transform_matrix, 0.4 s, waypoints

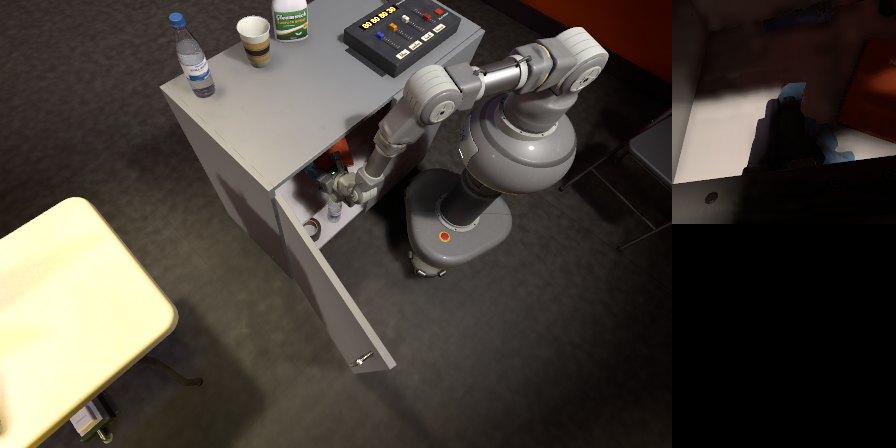R 626 53 603, 65 -59 -48, -67 -74 0, 2. Camera 585 684 1536, -3 -42 -90, -100 -3 5
matrix: 0.354 -0.671 0.652 0.626 -0.322 -0.742 -0.589 0.053 0.878 -0.001 -0.478 0.603; gripper: 0.002

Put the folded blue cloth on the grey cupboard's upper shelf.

matrix: 0.499 -0.623 0.602 0.680 -0.455 -0.780 -0.430 0.111 0.737 -0.060 -0.673 0.539; gripper: 0.004
